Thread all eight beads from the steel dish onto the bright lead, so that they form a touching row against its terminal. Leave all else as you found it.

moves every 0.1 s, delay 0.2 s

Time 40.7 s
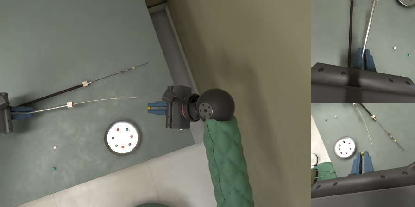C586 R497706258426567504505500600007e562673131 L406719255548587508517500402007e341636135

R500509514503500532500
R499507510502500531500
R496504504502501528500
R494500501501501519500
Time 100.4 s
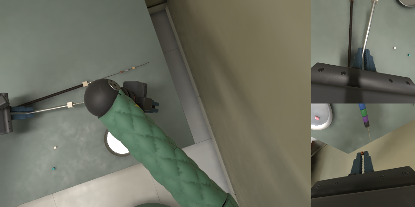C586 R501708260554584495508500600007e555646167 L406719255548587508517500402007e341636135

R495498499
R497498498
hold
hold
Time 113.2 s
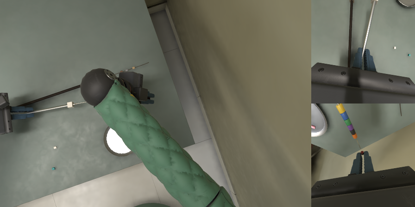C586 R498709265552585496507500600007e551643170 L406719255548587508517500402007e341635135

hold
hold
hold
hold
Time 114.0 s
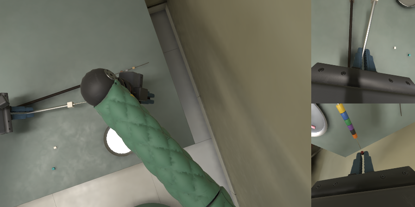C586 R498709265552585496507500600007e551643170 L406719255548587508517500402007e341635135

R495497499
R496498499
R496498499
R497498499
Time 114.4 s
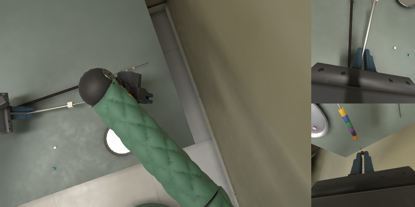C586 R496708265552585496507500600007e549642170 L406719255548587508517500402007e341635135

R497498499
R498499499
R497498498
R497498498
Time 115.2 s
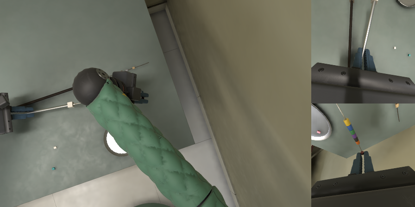C586 R493709265552585496507500600007e546642171 L406719255548587508517500402007e341635135

R496499499
hold
hold
hold
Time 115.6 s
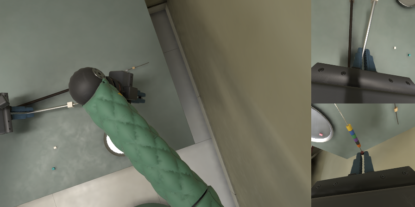C586 R491709265552585496507500600007e544641171 L406719255548587508517500402007e341635135

hold
hold
hold
hold
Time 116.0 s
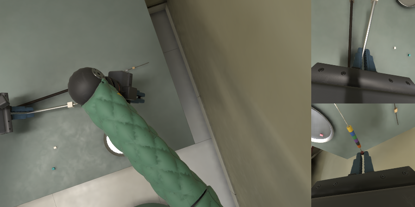C586 R491709265552585496507500600007e544641171 L406719255548587508517500401007e341635135

hold
hold
R493498499500498499500
R485498499500496499500
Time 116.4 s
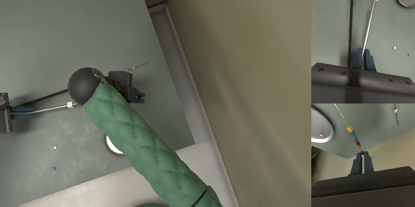C586 R491709265552585496507500600007e544641171 L406719255548587508517500402007e341635135

R483498499500495498500
R489499498500496498508
R494498498500497499500
hold
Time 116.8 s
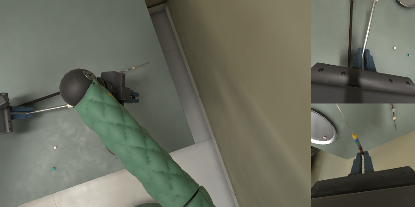C586 R486709266554584498503500600007e539639171 L406719255548587508517500401007e341635135

hold
R502497498
R505491491500497501500
R509487481500493501500e524509497
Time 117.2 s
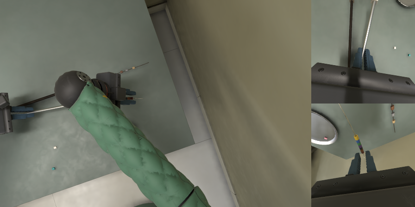C586 R485709265555584500500500600015e538639171 L406719255548587508517500401007e341635135

R507496467500487501500
R500510457499482501500
R495523453499479501500
R494527457499479501500e522520480
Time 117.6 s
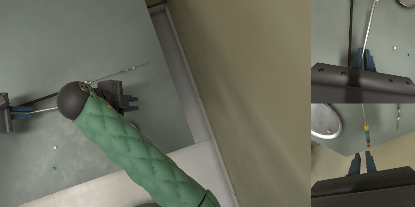C586 R487707257553585507487500599015e553648166 L406719255548587508517500402007e341635135

R495530466499480502500e519514485
R497529476499480502500e516509490
R498524483499480502500e515505493
R499516489499480501500
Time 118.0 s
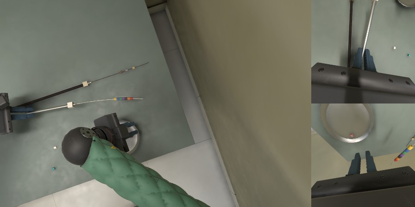C586 R484717242548585520462500593015e561654159 L406719255548587508517500402007e341636135

R499506494500487501500
R501501497
hold
hold
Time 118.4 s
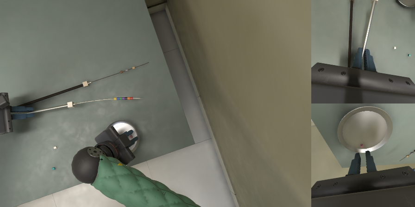C586 R484725237540586530440500580015e569656156 L406719255548587508517500402007e341636135

hold
hold
hold
hold
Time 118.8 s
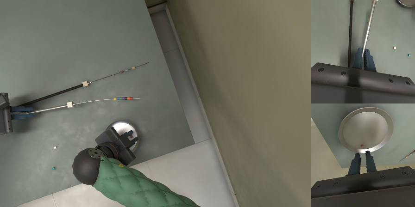C586 R484725237540586530440500580015e569656156 L406719255548587508517500402007e342636135

R500504500
R499509500
R500511500
R500508500
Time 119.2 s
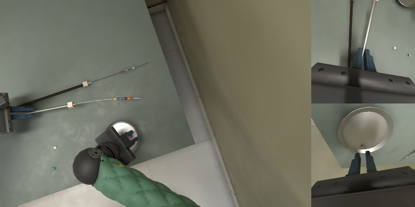C586 R484725237540586530440500580015e569656156 L406719255548587508517500401007e342636135

R501505499
R501502499500499501492
hold
R501498499500500500500
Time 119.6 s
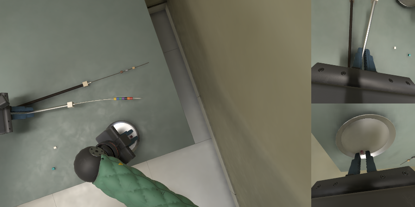C586 R483730238540586530440500580015e567657155 L406719255548587508517500402007e342636135

R500498498
R501495500500501500500
R505479505500506500500e495493509
R510461513500512500497e493488515
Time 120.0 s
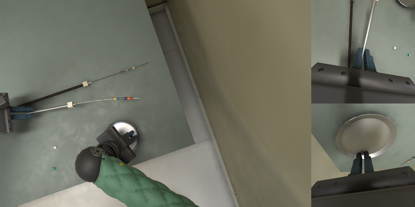C586 R483730238540587530439500580007e567657155 L406719255548587508517500402007e341636135

R518457525500520499500e486485519
R525466534500525498500e478484519
R529476539500528498500e473481521
R529479542501529498500e470477523
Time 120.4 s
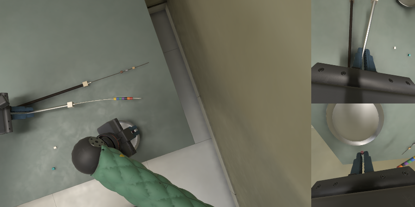C586 R488717245546586521457501590007e565652161 L406719255548587508517500402007e341636135

R524485537501529498500e465476523
R517487531501527498500e461474523
R505491517501517499500
R497495506
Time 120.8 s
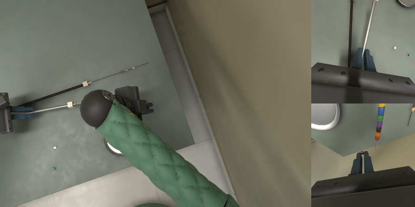C586 R498710260552585503492501600007e557646167 L406719255548587508517500402007e341636135

R495498499
R496498498
hold
hold
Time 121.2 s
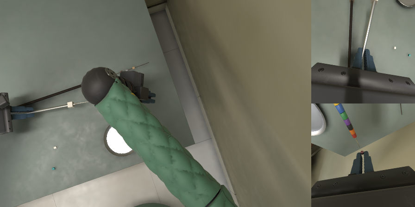C586 R499708265553585496507500600007e551642171 L406719255548587508517500401007e341636135

hold
hold
hold
R501498499
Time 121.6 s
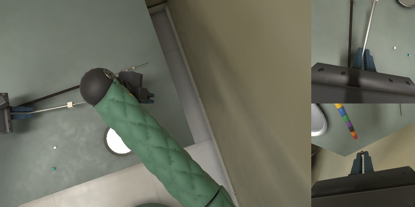C586 R498709265553585496507500600007e550642171 L406719255548587508517500402007e341636135

hold
hold
hold
hold
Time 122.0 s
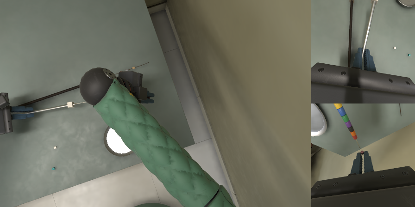C586 R498709265553585496507500600007e550642171 L406719255548587508517500402007e341636135

hold
hold
hold
hold
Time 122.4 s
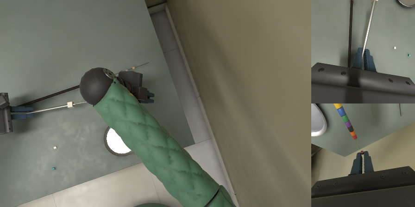C586 R498709265553585496507500600007e550642171 L406719255548587508517500402007e341636135

hold
R499498498
R497499497
R495499497
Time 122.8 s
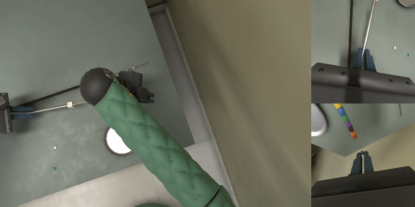C586 R498709265553585496507500600007e550642171 L406719255548587508517500402007e341636135

R495498498
R496498499
R497498499
R497498499
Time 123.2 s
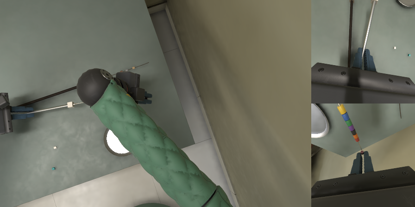C586 R496709265553585496507500600007e548642171 L406719255548587508517500402007e341636135

R497498499
R497498499
R497498499
R496498499
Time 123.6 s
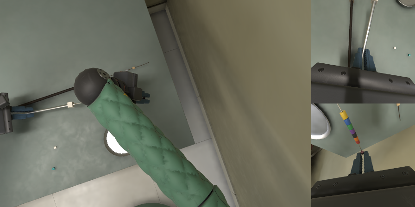C586 R495709265553585496507500600007e547642171 L406719255548587508517500402007e341636135

R496498499
R496498499
R496498499
R497499498
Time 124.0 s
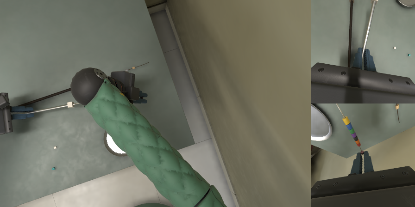C586 R493709265553585496507500600007e545641171 L406719255548587508517500402007e341636135

hold
R500498498
hold
hold
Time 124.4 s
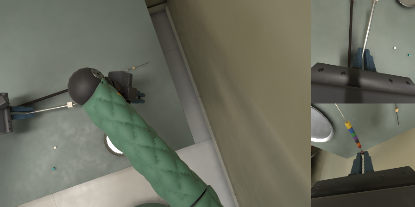C586 R491709265553585496507500600007e544641171 L406719255548587508517500402007e341636135

R501498499
hold
hold
hold
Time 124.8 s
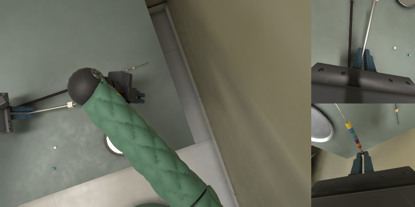C586 R491709265553585496507500600007e544641171 L406719255548587508517500402007e341636135

hold
hold
hold
hold
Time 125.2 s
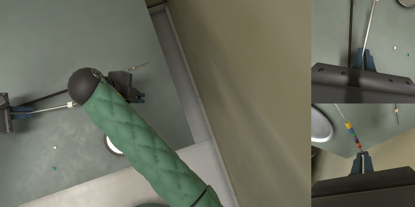C586 R491709265553585496507500600007e544641171 L406719255548587508517500402007e341636135

R492499499500499500500
R485499499500497500500
R482498499500496500500
R489498499500496500507
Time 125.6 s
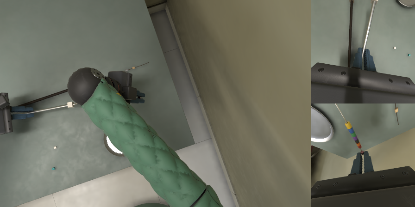C586 R490709265553585496506500600007e543640171 L406719255548587508517500402007e341636135

R494498499
hold
hold
R502496498
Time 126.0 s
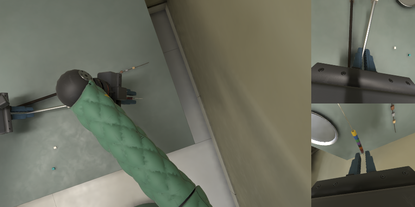C586 R485709265553585499501501600014e538639172 L406719255548587508517500401007e341636135

R508488496
R514480491 L502497499
R519482478e529510494 L511491501501499497500
R521489464e534518487 L523485503502498493500
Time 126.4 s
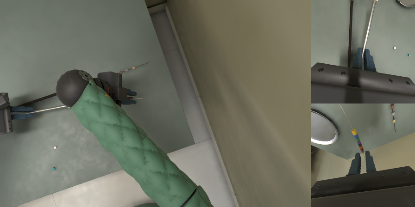C586 R486707265553585499501501600014e540640171 L406719255548587508517500401007e341636135

R521494457500500500500e533522481 L536479506503497488500
R519495455e540510491 L545474508504496484500
R518496455500500500500e549488510 L548472510504496483500
R519497457e551476518 L547473511504496483500
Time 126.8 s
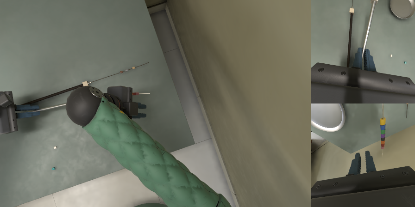C586 R494702251552585500501500600014e562649164 L417713258558581512520500402007e345641133

R517499464e538479515 L546474512504496482500
R513499472e523487509 L545476512505496482500
R507498483e509492506 L543477512506496482500
L540477512506496482500
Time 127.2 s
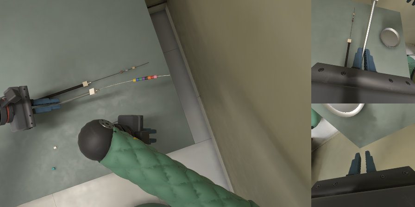C586 R501702235553585501500499600014e581642169 L436703263575563520526500403007e355651132

L537475511506495482500
L536471511506495482500
L535467511507496482500
L533465511507496482500
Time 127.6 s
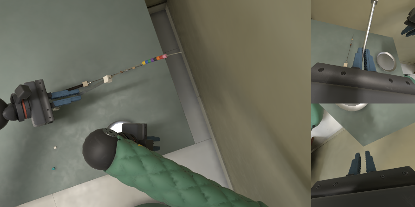C586 R502701233553585500501500600014e582641169 L450695267586544528531500405007e366659131

L525470509506496485500
L517477506505497489500
L509486502503499494500
hold
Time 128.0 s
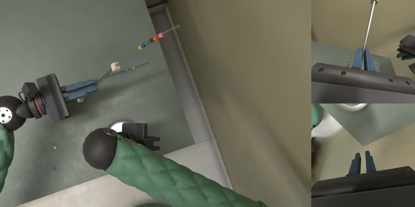C586 R502702233553585499501500600014e582641169 L463683272591520536536500407007e380669130

L500498499
hold
hold
hold
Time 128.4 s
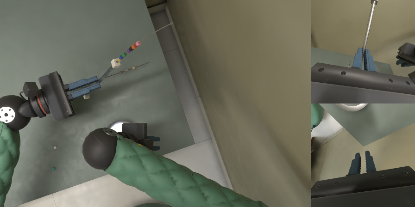C586 R502701233553585499501500600014e582641169 L465680273592514537537500407007e384671129

hold
hold
hold
hold
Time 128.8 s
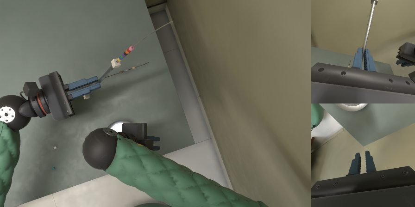C586 R502701233553585499501500600014e582641169 L465680273592514537537500407007e384671129

hold
hold
hold
hold
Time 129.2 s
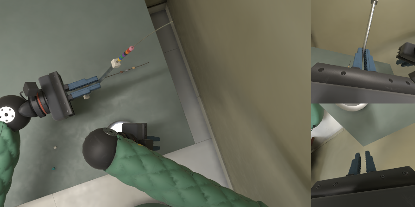C586 R502701233553585499501500600014e582641169 L465680273592514537537500407007e384671129

hold
hold
hold
hold
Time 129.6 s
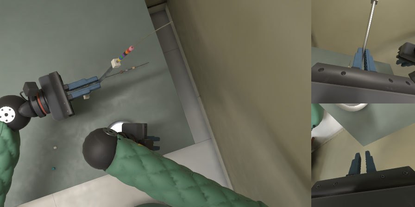C586 R502701233553585499501500600014e582641169 L465680273592514537537500407007e384671129

hold
hold
L501507499498500504500
L500516499496499508500
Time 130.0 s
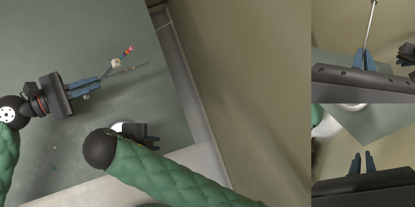C586 R502701233553585499501500600014e582641169 L465680273592514537537500407007e384671129

L498525499494499513500
L497530497493499516500
L494530496493499518500
L492527495493499518500
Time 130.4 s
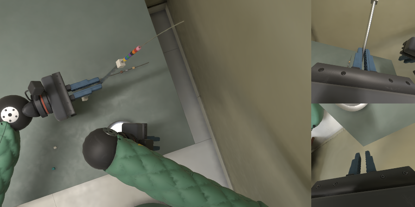C586 R502701233553585499501500600014e582641169 L465686273590525537538499407007e380668131

L490523494493499518500
L488520493492499518500
L486520492492499519500
L484520491492499519500
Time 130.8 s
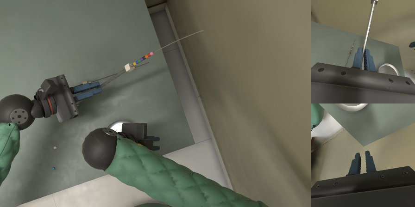C586 R502701233553585499501500600014e582641169 L461700271578553534540500408007e368659137

L482522490492499518500
L481524490492499517500
L479528488492499518500
L479528487492499518500
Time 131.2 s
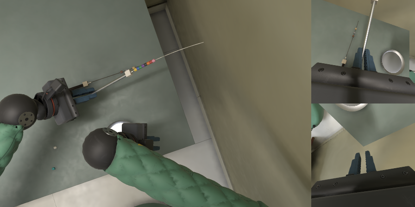C586 R502701233553585499501500600014e582641169 L455708269563572528541500409007e363654141

L479524488493500516500
L482521490493500514500
L490520493494500512500
L497519496496500510500
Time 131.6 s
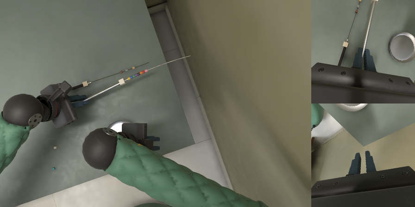C586 R502701233553585499501500600014e582641169 L446720264543588520542500409007e360650144

L500515499498500506500
L500512498
L501506499
L501504498
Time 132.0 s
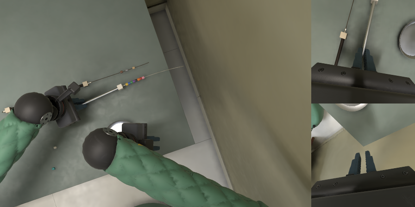C586 R502702233553585499501500600014e582641169 L443728263531594514542500409007e363651148

L500501499
L500501499
hold
hold
